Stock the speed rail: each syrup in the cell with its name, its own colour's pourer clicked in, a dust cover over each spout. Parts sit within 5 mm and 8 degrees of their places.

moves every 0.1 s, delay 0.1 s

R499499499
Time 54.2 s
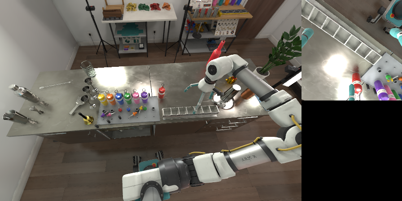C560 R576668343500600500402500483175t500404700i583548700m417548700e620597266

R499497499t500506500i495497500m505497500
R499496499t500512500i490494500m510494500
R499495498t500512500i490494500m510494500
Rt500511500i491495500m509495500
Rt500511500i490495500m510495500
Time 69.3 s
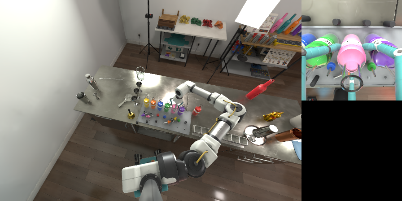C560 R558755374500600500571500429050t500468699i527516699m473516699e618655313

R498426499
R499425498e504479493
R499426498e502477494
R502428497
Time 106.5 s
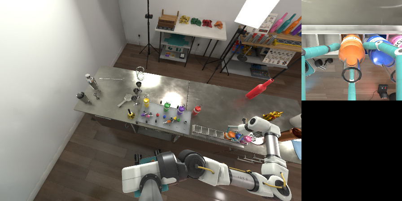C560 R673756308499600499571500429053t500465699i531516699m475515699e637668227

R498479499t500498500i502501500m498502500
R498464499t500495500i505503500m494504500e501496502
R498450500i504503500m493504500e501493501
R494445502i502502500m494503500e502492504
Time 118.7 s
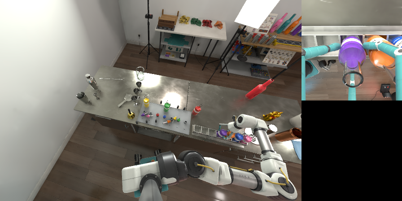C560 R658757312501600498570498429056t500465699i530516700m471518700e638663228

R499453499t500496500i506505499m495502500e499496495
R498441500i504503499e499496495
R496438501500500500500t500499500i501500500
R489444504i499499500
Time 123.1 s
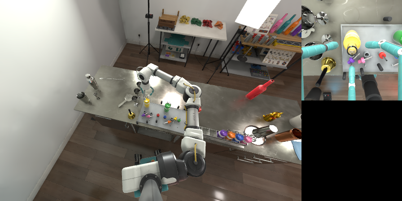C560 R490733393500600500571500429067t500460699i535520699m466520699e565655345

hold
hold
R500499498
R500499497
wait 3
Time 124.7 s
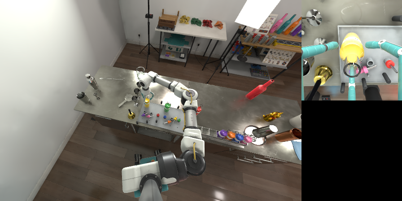C560 R490755393500600500571500429067t500460699i535520699m466520699e563666344

hold
hold
R499499498
hold
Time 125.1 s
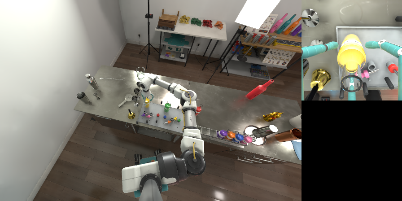C560 R490760393500600500571500429067t500460699i535520699m466520699e563668344

hold
Rt500505500i496498500m504497500
hold
Rt500505500i496498500m504497500
Rt500505500i496498500m504498500
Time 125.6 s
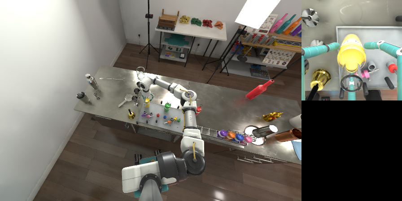C560 R490760393500600500571500429059t500465699i532518699m469518700e563668344

Ri496498500m504498500
Rt500500501i496498500m504498500
Rt500501500i500499500m501500500
Rt500506499i494496499m506496499
Rt500511497i488493497m512493497
Rt500514496i484491495m517490495
R499492499t500513497i485491496
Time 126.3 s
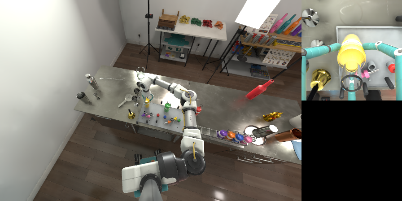C560 R490760393500600500571500429051t500468699i528516699m473516700e563668344

R499480498
R499463499
R499445498i485491496
R499432498
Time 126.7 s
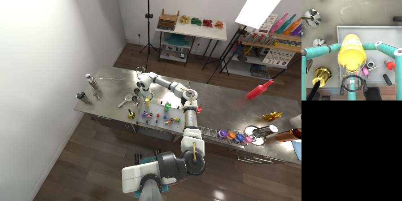C560 R490753392500600500571500429050t500469699i528516699m473516699e564666344

R499427498
R499426498
R499427498
R499428498
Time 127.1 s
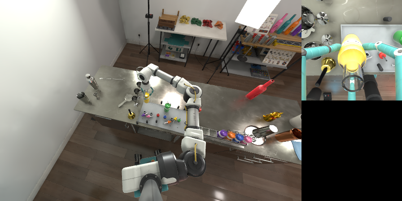C560 R490730392500600500571500429050t500469699i528516699m473516699e565656344

R500427497
R506432495
R513439491
R525453485e524478491
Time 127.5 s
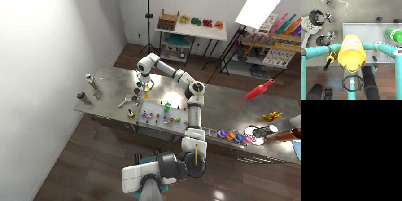C560 R491707392500600500571500429050t500469699i528516699m473516699e566645344

R537468479e537486488
R547484474e549495484
R554498471e557504480
R558508469e560509476
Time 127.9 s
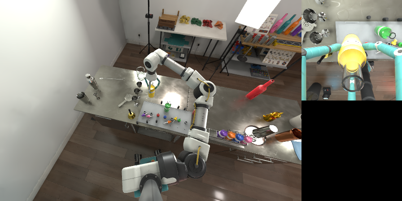C560 R504698386500600501571500429050t500469699i528516699m473516699e577639340

R559512468i484492496e559512473
R559514467e558513469
R558514467e557514465
R558514467e555513461
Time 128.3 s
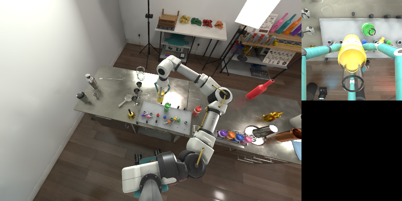C560 R524703376500600501571501429050t500469699i527516699m473516699e597642331

R558514468e554514457
R559513468e549513455
R559513468e548512450
R559514468
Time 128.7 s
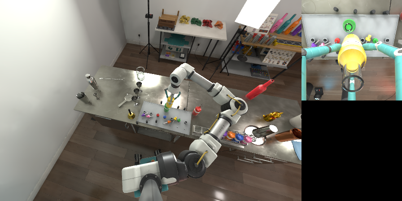C560 R544708365500600501571501429050t500469699i527516699m473516699e614646317

R559514467
R558513468
R558513468
R558513468
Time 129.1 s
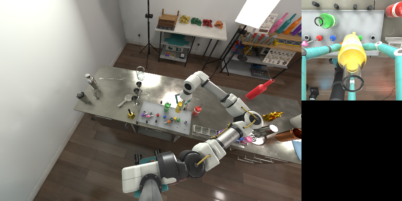C560 R564713355500600500571501429050t500469699i527516699m473516699e628650299

R559514468
R559514467
R559514468
R559514468
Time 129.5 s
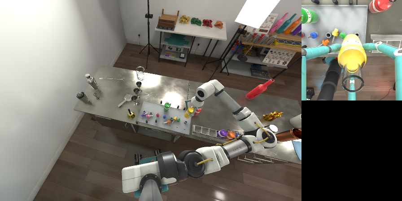C560 R584719345500600500571501429050t500469699i527516699m473516699e637654278

R558513468
R558513467
R559513468e502507439
R559513468e500507442
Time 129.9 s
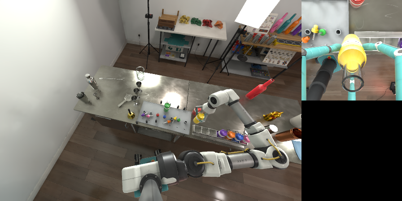C560 R604725335500600500571500429050t500469699i527516699m473516699e641657257

R559514468500501500500e497506446
R559514468e495506452
R559513468e494503455
R554514470e493505462
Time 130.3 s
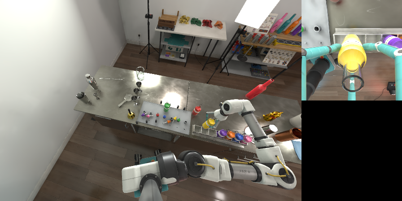C560 R624731325499600500570501429050t500469699i527516699m473516699e640659239

R548515473
R536517480
R523522486
R511520493
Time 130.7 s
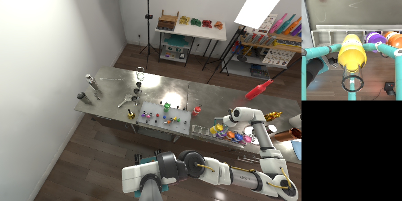C560 R640739317499600500570501429050t500469699i527517699m473516699e638662228

hold
R500503499
hold
hold
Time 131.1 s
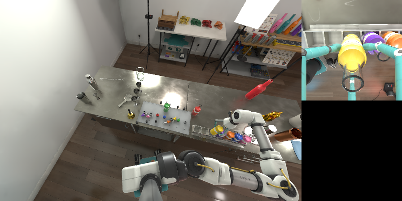C560 R642744316500600500570500429050t500469699i527517699m473516699e638662227

hold
Rt500511498i485491496m516489495
hold
R498496500
R498496501
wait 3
